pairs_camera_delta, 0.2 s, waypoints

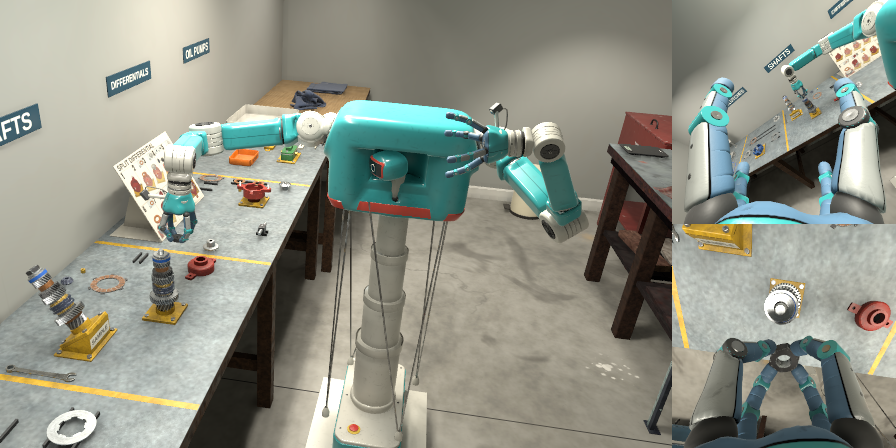R -419 32 1523, -13 91 39, 70 -19 69, 28, tips 0 -21 122, 18 0 121, 0 21 122, -19 0 122. L 263 -179 1319, -99 2 15, 12 -53 84, 126, tips 0 73 123, 73 0 123, 0 -73 123, -73 0 123. Base. Camera 957, 6 -90 -43

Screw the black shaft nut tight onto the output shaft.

R: position x=-2 y=+5 z=-1 rotation rx=+2.0 ry=+1.6 rz=-3.1 grip=-15 thumb thumb_x=+0 thumb_y=+18 thumb_z=-9 index index_x=-21 index_y=-3 index_z=-11 middle middle_x=-2 middle_y=-27 middle_z=-16 ring ring_x=+23 ring_y=-3 ring_z=-12 | L: position x=+0 y=+0 z=+0 | base forward=+0 left=+0 turn_left=+0.0
